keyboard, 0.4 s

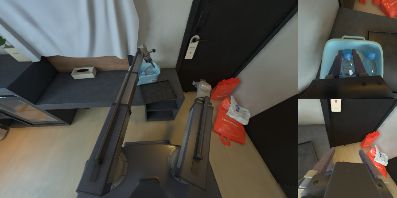R 414 586 580, 34 56 76, 93 -10 -34, 80. L 47 660 914, 44 87 20, 40 1 -92, 30. Camera 814, 0 81 58, 100 0 0

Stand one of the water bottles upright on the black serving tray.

L> a38 r23 w2 i4 q8 l10 x30
